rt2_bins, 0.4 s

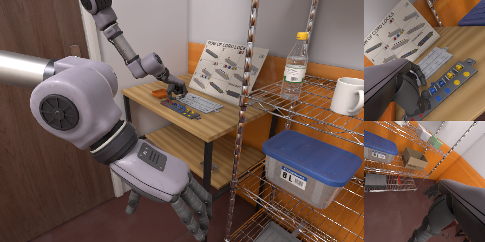R 167 -270 969, 0 0 -100, 100 0 0, 96, tips 15 -12 123, 26 105 124, 5 106 125, -16 106 122, -40 102 103. L 100 500 854, 1 8 -100, -78 -62 -6, 3, tips 16 -34 108, 22 -60 109, 5 -43 74, -11 -40 66, -27 -38 59. Base. Camera 219 -541 1273, -8 89 -45, 100 9 -1

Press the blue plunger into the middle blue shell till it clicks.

0 128 128 128 128 128 128 0 128 128 128 128 128 128 128 128 128 128 128 128 128 128 128 127 128 117 115 131 143 248 128 128 128 128 128 128 128 128 128 128 128 128 128 128 128 128 128 128
